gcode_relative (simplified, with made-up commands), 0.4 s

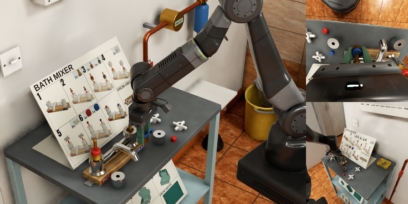R 403 324 81, 0 0 -100, -35 94 0, 30. Base. Camera -501 1161 1046, 59 -58 -56, -70 -72 0

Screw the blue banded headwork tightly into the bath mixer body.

G91 G1 X16.2 Y1.7 Z31.3 A0.0 B0.1 C15.7 S20.1
